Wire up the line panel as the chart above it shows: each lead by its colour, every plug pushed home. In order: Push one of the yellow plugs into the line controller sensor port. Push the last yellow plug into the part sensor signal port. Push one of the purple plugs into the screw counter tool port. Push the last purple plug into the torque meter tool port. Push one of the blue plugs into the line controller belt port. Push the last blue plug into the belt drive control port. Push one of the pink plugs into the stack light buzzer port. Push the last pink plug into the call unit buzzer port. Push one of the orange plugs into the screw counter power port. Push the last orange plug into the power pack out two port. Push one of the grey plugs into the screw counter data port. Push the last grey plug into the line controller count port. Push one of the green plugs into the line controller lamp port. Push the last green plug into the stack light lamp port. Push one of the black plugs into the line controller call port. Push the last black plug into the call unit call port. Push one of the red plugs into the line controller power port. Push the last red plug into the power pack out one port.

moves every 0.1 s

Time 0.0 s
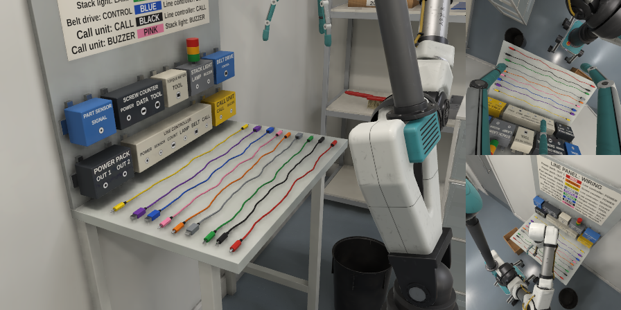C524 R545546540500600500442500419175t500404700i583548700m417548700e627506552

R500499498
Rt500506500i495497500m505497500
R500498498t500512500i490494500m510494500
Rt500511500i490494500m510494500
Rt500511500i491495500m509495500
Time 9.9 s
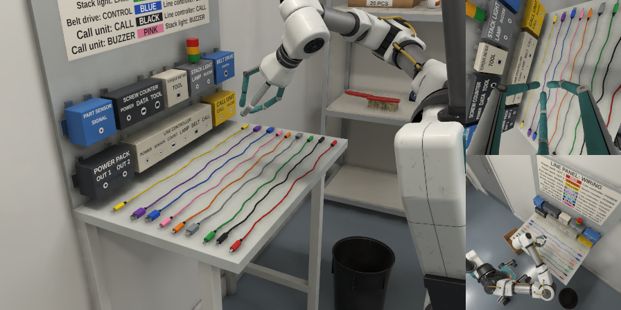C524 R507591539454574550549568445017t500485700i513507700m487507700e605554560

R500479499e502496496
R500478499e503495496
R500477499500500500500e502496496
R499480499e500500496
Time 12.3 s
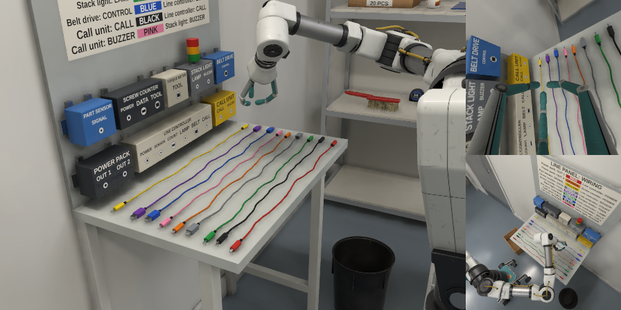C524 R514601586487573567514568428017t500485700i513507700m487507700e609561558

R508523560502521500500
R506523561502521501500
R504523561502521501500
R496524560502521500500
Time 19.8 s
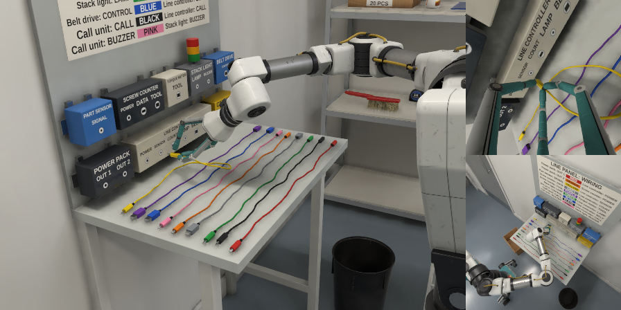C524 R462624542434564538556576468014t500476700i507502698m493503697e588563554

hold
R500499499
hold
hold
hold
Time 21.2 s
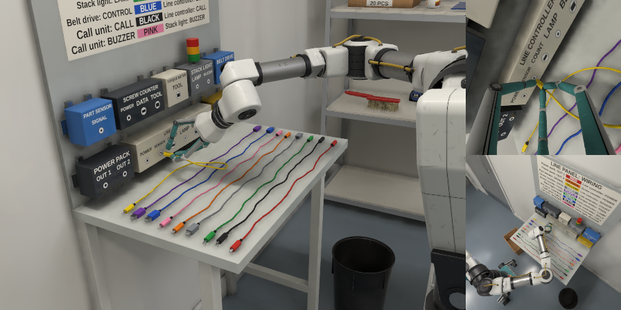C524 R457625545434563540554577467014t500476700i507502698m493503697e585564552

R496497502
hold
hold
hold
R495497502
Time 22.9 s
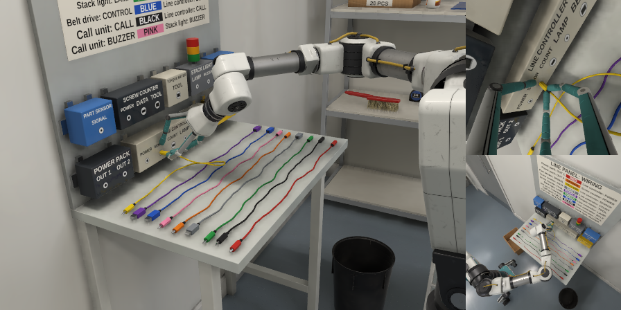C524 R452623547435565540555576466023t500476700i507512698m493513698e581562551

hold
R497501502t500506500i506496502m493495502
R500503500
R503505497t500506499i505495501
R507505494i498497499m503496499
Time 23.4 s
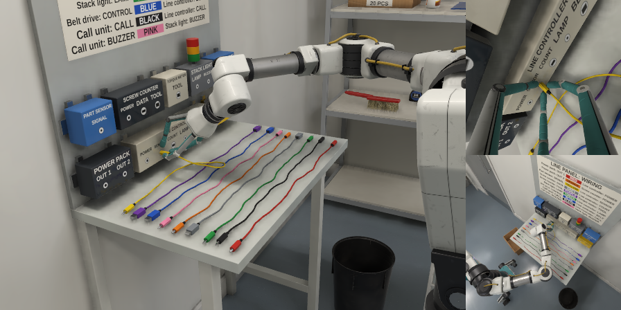C524 R452624548435564540555577467020t500482699i513508700m486508700e581563551

R509501492t500506498i492495497m509495497
R508499494t500501500i501501500m500501500
R506494495t500500501m497502501
R507486494
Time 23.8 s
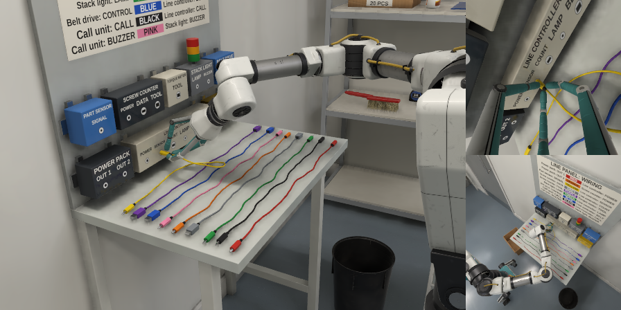C524 R454624546434564540554577467016t500485699i512507699m488507699e583563552

R512479491
R519476487
R529476481500498500500e523487507
R538477475500496500500
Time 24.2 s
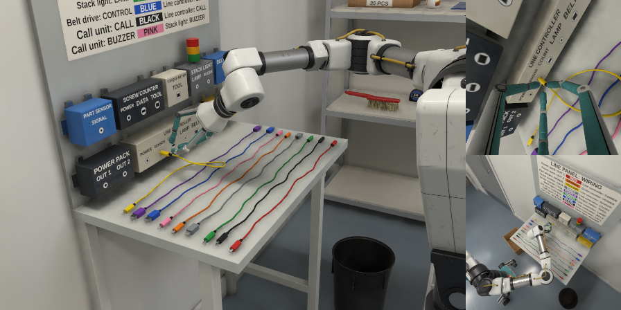C524 R460617543434564540554577467018t500485699i513508699m487508699e587560553

R546480470500492499500
R551483465500488499500
R552489460499484498500e553494508
R550493456499481498500e552495505
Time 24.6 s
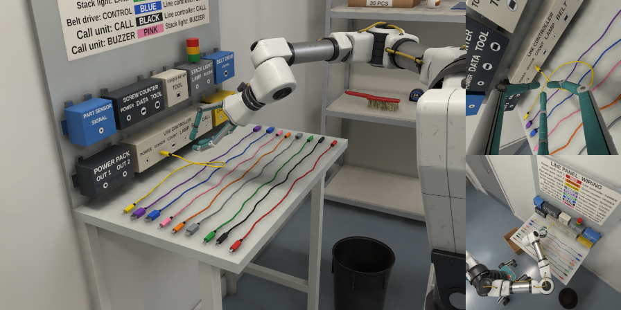C524 R476612532430564532558577474018t500485699i513508699m487508699e602557557

R542497453499478498500e548496503
R532499451500477499500
R517501450500476499500
R503503448500475500500
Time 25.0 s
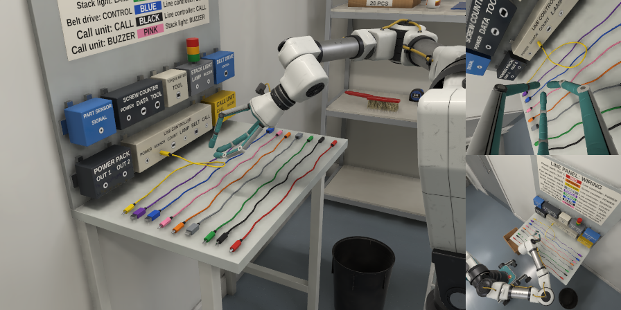C524 R488611518426565515564576487018t500485699i513508699m487508699e614556558

R488504447499475500500
R477504447499475501500e479503500
R467503454499476501500e470501499
R460503462500476501500
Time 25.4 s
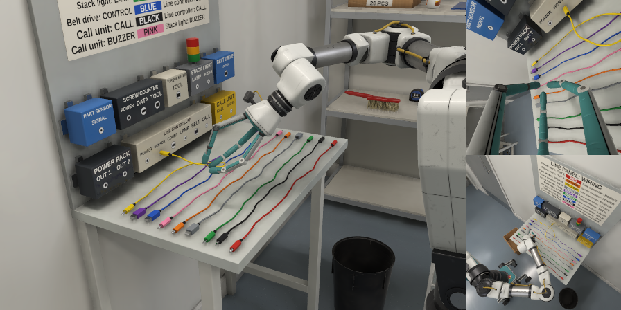C524 R483613497424565491564576508018t500485699i513508699m487508699e608557558

R454503475500475501500
R449503487500475501500
R443502503499476501500
R438502514499476502500
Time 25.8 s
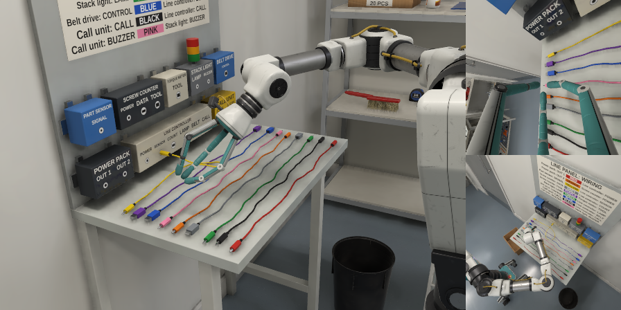C524 R467614490430565470560576525018t500485699i513508699m487508699e594559555

R436506522499477502500
R438512525500479502500
R446521525500482502500
R455528524500486502500
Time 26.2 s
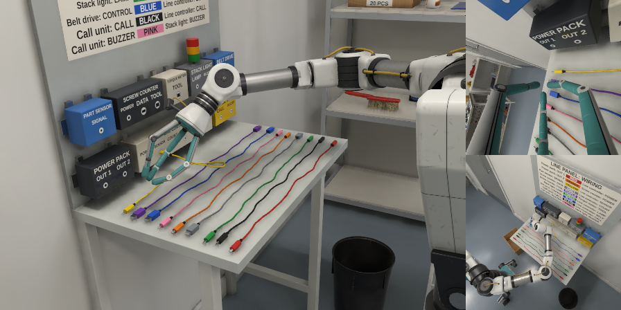C524 R447618496440565453552576539018t500485699i513508699m487508699e577572548

R466532521500490501500
R476532518501493501500
R486528513
R494523509
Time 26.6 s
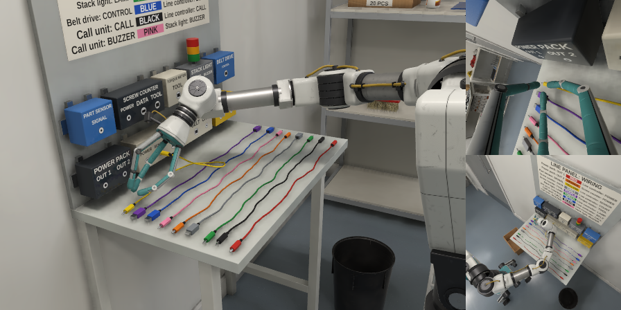C524 R437629502445565447547576544018t500485699i513508699m487508699e567581541

R498515505
hold
hold
hold
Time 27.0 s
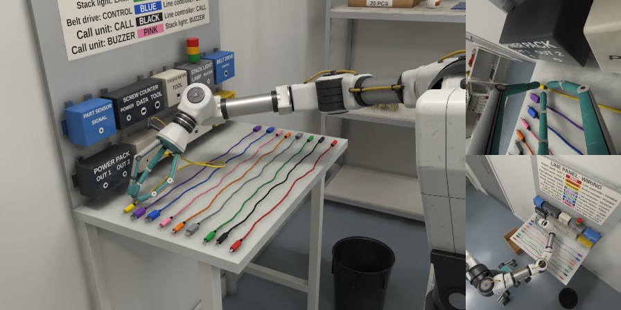C524 R436633504445564447547576544018t500485699i513508699m487508699e566583540

hold
R498499494
R496500489
R494504487
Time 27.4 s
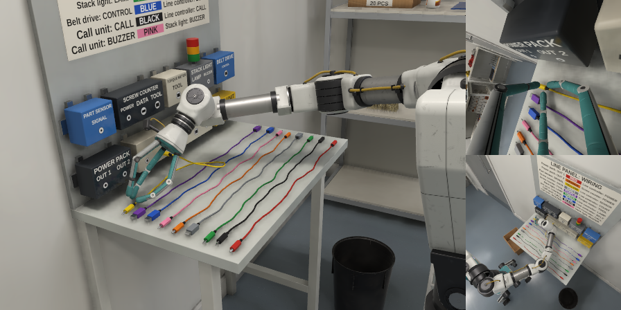C524 R436633502445564447547576544018t500485699i513508699m487508699e566583539

R495510490
R497513494
R499512497
hold
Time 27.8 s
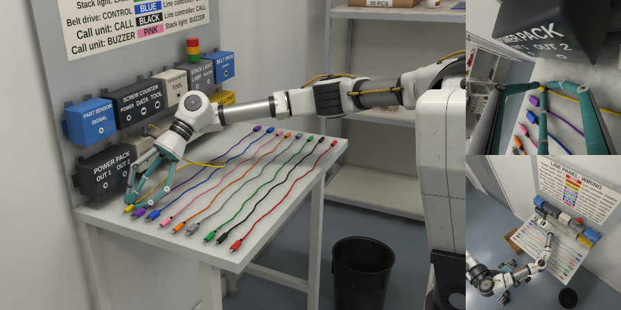C524 R435637500445564447547576544017t500485699i513507699m487507699e564585538

R500503498500500500500
hold
R500502498
Ri501502501m500503500
Rm500503501
Rt500491500i482491493m518492493
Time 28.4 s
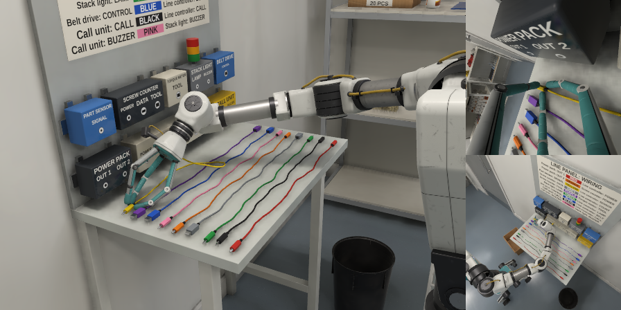C524 R435638500444564447547577544017t500485699i513506699m487506699e564586537

hold
Ri485494494m515494494
Ri489501496m510500496
Rm510500497
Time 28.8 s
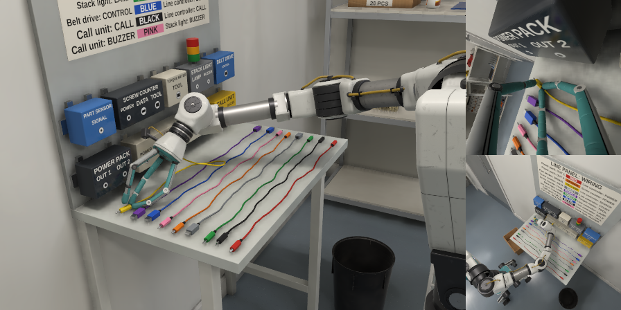C524 R435638500445564447547576544013t500476699i507500696m492501696e564586537

Ri490501497
Rm511498497
hold
hold
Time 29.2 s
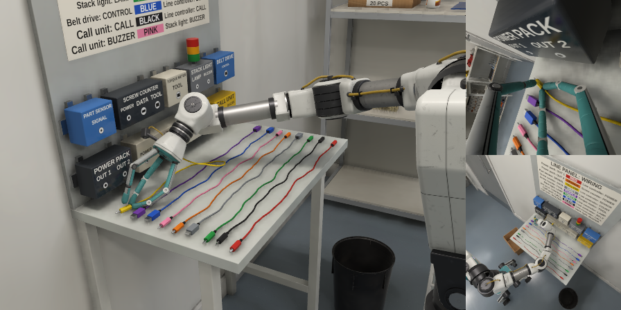C524 R434638500445564447547576544013t500476699i507502697m492502697e564586537

hold
hold
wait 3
R502494498
R504487497
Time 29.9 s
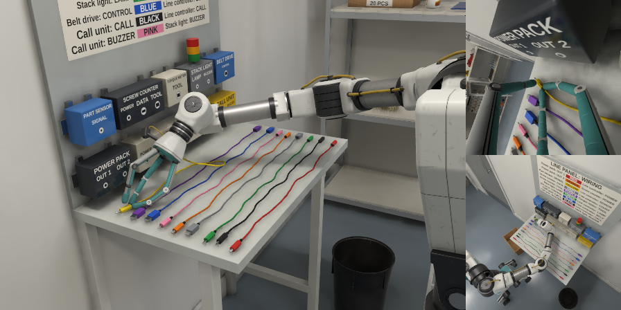C524 R435638500445564447547576544013t500476699i507502697m492502697e564586537

R508477497500501500500
R512470499500503500500
R516462502500507500500
R520456504500511500500e528470522
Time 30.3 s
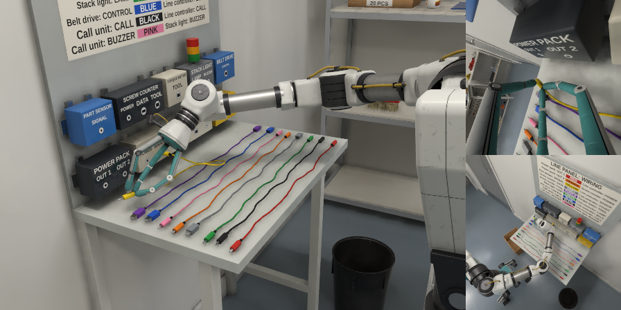C524 R438628501442564450549576542013t500476699i507502697m492502697e569581542

R520454502500515500500
R518455499500519499500
R513460495500522499500
R509464493500523499500
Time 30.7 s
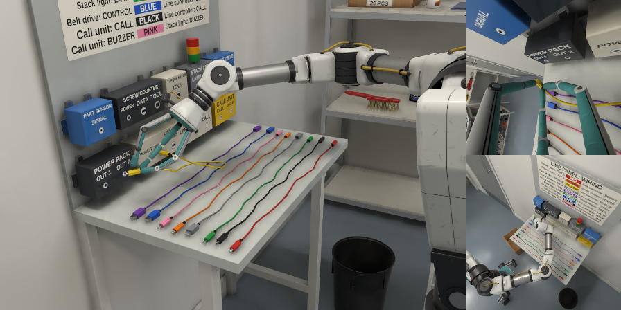C524 R443614502433565465557576530013t500476699i507502697m492502697e578567549

R506469490500523500500
R504471489500524500500
R503473486500524500500
R502473485500524500500
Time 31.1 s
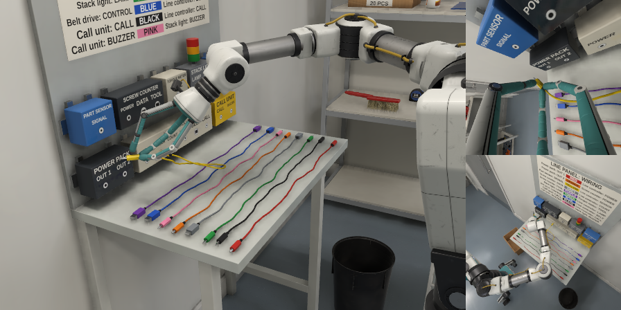C524 R444604500425565484563576514013t500476699i507502697m492502697e579549550

R502475484500524499500e482455485
R501475484500524499500e480459483
R500475483500525500500
R500475482500525500500
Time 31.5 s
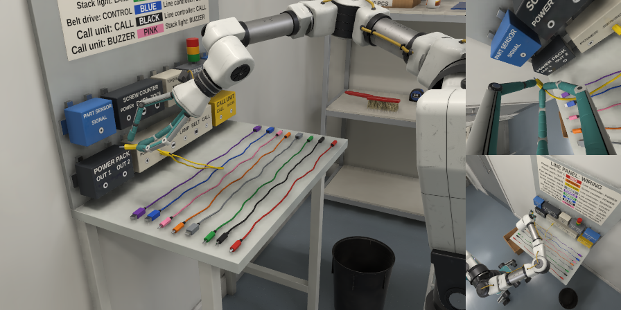C524 R445597497424565502565576498013t500476699i507502697m493502697e572535544

R500475482500525500500
R499476483500525500500
R497481487500525500500
R493487492500524500500
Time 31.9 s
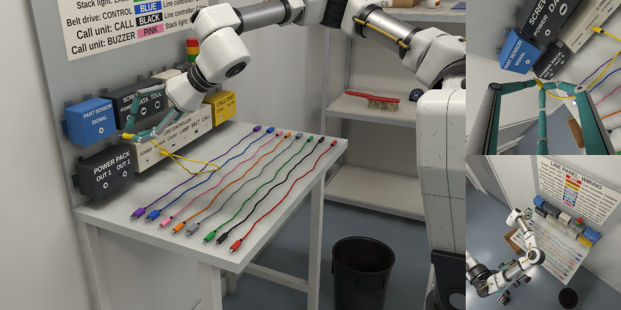C524 R445590493427565523562576480013t500476699i507502697m493502697e562527535

R485494501501520500500
R478499508501515500500
R477502512
R479502511500504500500e488504491
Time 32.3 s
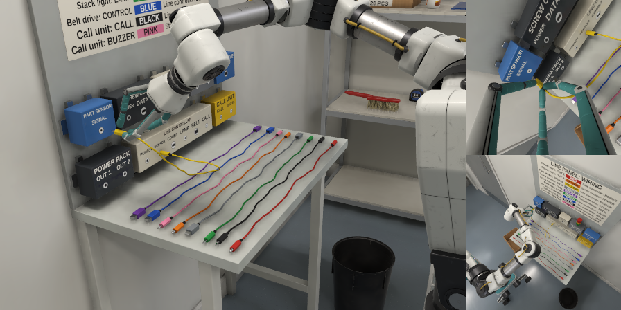C524 R439589496433565537557576469013t500476699i507502697m493502697e553526526

R487500507e494502495
hold
R498499500
hold
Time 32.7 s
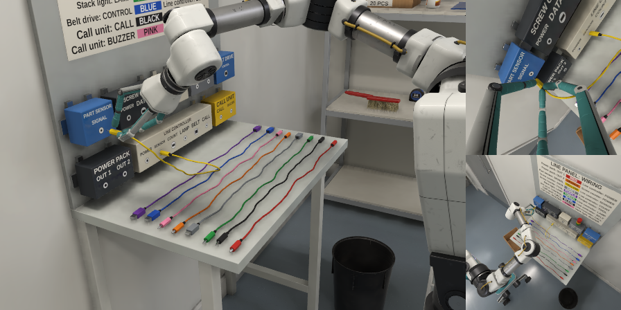C524 R435590498434565538556576468013t500476699i507502697m493502697e552526525

hold
R497499501499501498500
R493499504498501497500
R491499505498500497500
R491499505499500498500
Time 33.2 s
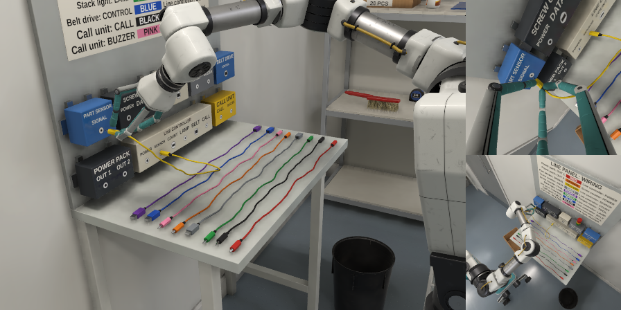C524 R433590499436567537558574466013t500476699i507502697m493502697e551527524

R493499504
R493499503500500499500
R494498503
R494498503
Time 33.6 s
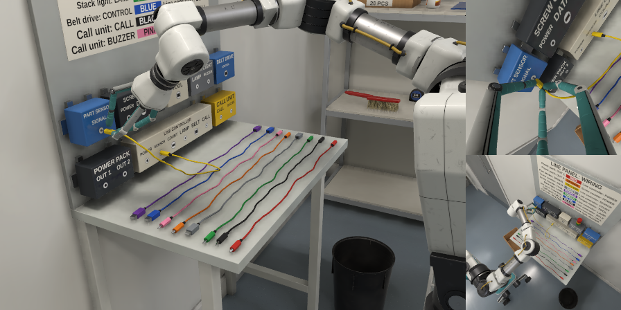C524 R431590501437568537559573466013t500476699i507502697m493502697e550528524

R496498502
hold
hold
hold
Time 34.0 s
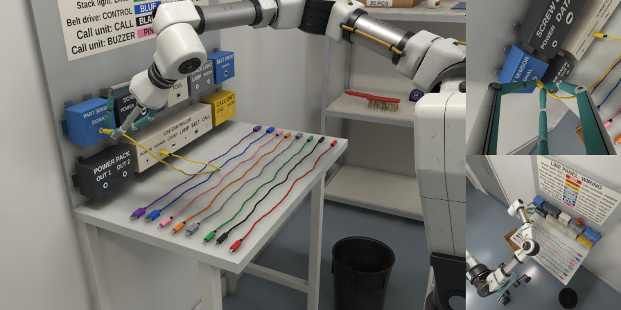C524 R430590501437568536559573466014t500476699i507503697m493503697e550528524

R495498502500501501500
R492497504501502501500
R490496506501502501500
R490496506
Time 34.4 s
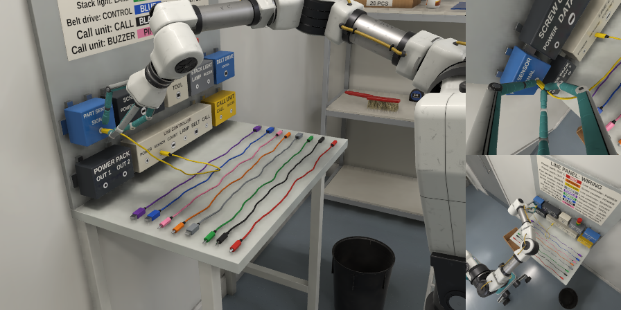C524 R429589502437568537559573465016t500476699i507506697m493506697e549528523

R490496507i489495496m510494496
R490497508i489493496m510492496
R490497509i490490496m510490496
R490497509
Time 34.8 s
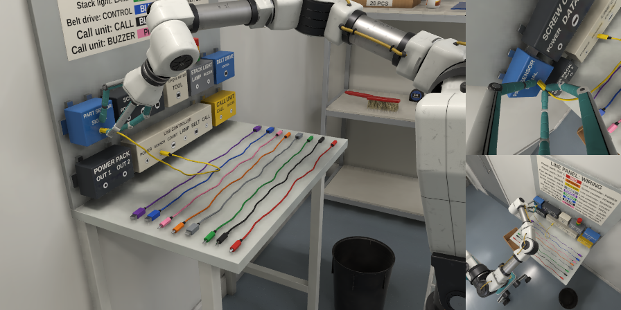C524 R427588503437568537559573465019t500476699i507509697m493509698e548529522

Ri489493496m511491496
hold
hold
hold
R497502503t500502500i507496502m494496502
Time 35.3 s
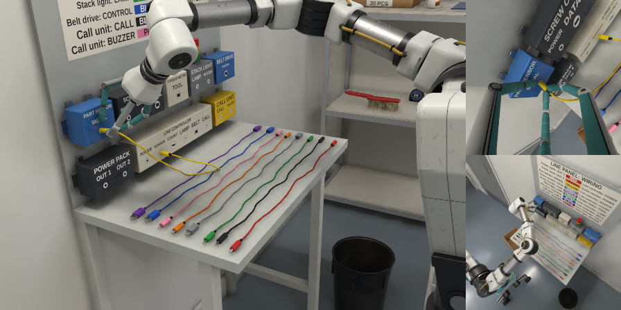C524 R427588503437569537559573465022t500476699i507512697m493511698e548529522

R500504500t500505500
R503506498
R507506493t500505500
R509501492t500501500i499499500m502499499
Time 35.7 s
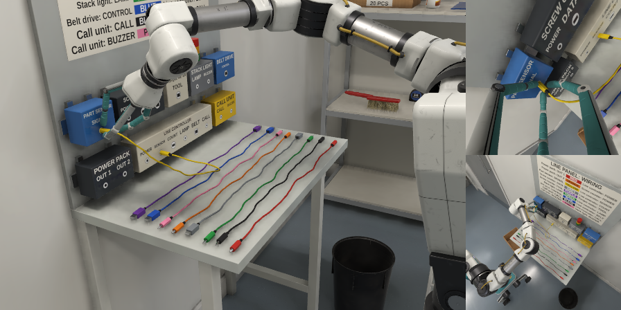C524 R427590503437568538558574465021t500482699i514508699m487507700e548529522

R508498493t500505498i492496497m507496497
R506494494t500502500i499500500m500501500
R507487494t500502500i498499500m502499500
R512480491t500505499i494496498m506496498
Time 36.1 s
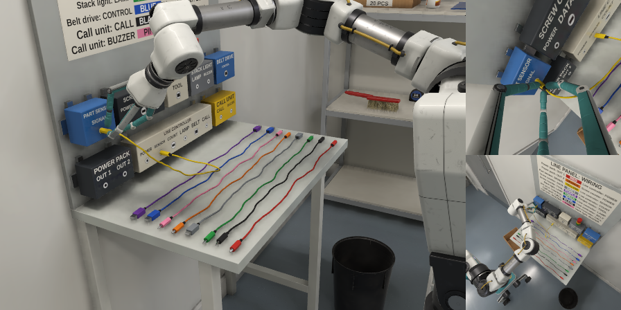C524 R429589502437568538558574465014t500485699i510506698m489506699e549528523

R519476486t500500501i503501501m497501501
R529475480500499501500t500498501e517481506
R538477475501496501500e522479509
R547481472501492502500
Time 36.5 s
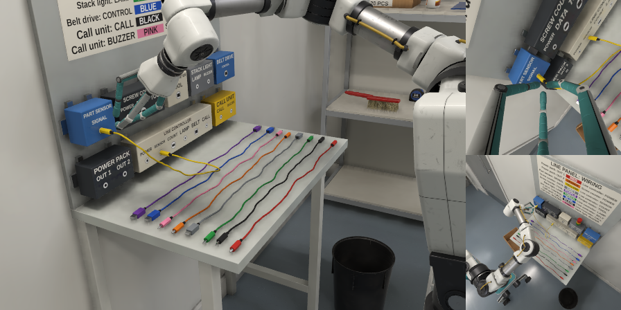C524 R438580496435567537558575466017t500485699i513507699m487507700e554522525

R552487469502487502500
R551494471501482501500
R547499474501479501500
R542504478500477500500e543508531
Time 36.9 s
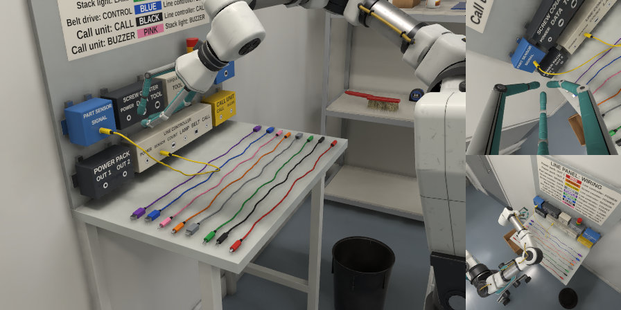C524 R454577487428564526561576479018t500485699i513507700m487507700e566519533

R538507480500476499500
R534509482499476499500
R531511484499476499500
R526514488500476499500
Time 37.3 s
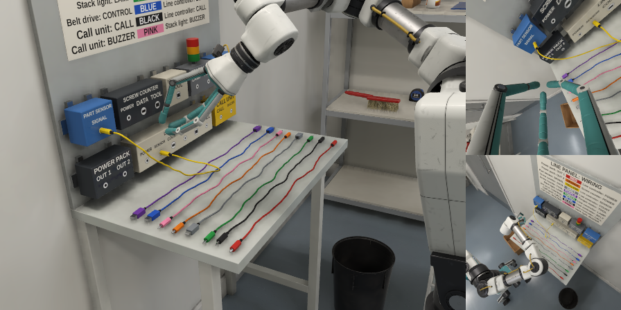C524 R466581480424565505565576496018t500485699i513507700m487507700e579523543

R522517491500475499500
R515523497500475499500
R507528502500476499500
R498530508500476499500
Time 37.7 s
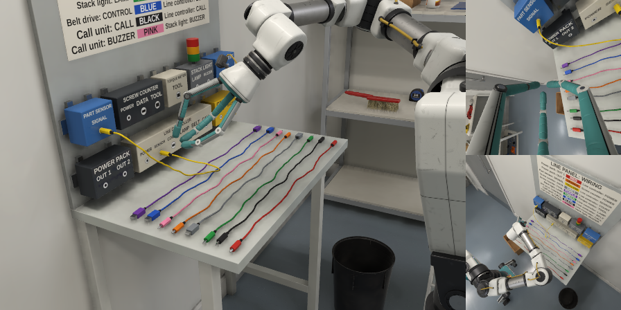C524 R472588478427566484564575514018t500485699i513507700m487507700e589534551

R491530511500476499500
R484530514500476500500
R480529516500476500500
R477528517500475500500
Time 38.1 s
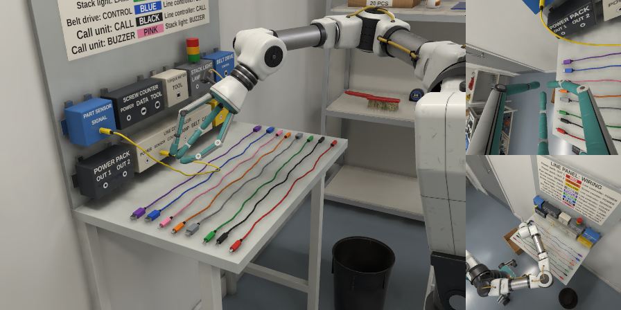C524 R468598481435567465559574532018t500485699i513507700m487507700e590548554

R476527517500475501500
R474528517500475501500
R472529518500476501500
R469532520500476501500
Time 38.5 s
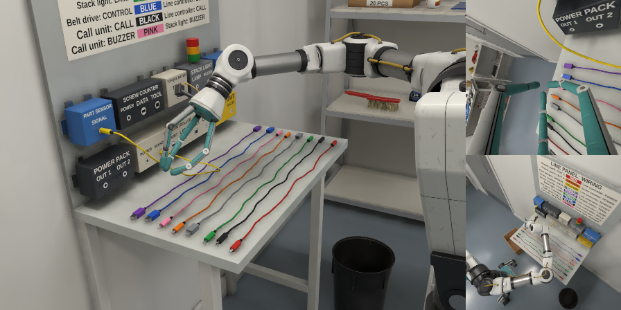C524 R460608486448568448549574547018t500485699i513507700m487507700e583564552

R466536521500477502500
R465539522499480502500
R466539522498485502500
R471536521498490502500
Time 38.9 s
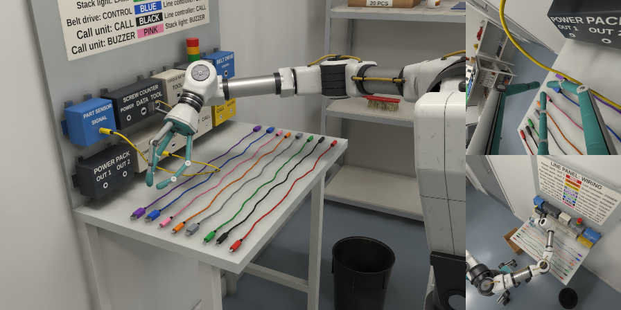C524 R451619492460566437536575556018t500485699i513507700m487507700e567576543

R478533518499493502500
R486529513
R493523509
R498515505
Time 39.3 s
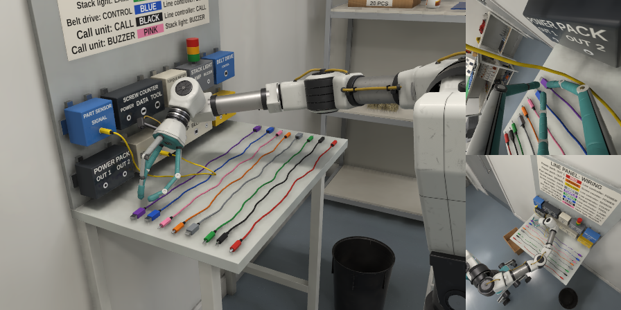C524 R443631498465564432530576557018t500485699i513507700m487507700e558581535

Ri500501500
hold
hold
R500499499500500500500
hold
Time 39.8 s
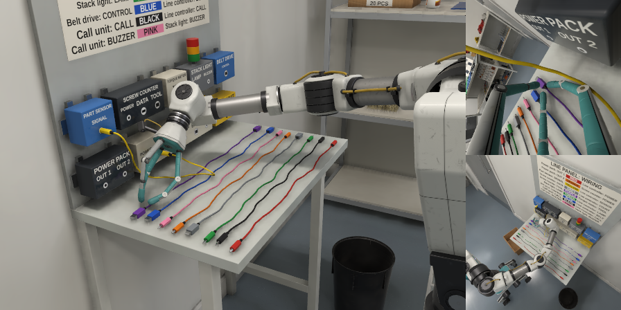C524 R443633499464565433530576557018t500485699i513508700m487507700e558582535

hold
R501499498
R500499495
R499499490
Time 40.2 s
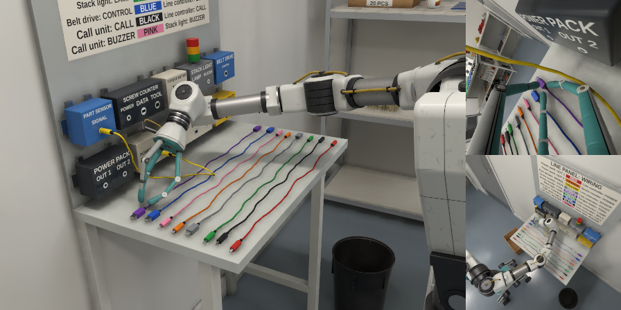C524 R443633498464564432530576557018t500485699i513508700m487507700e558582535

R498502487
R498508487
R498512490
R499513494
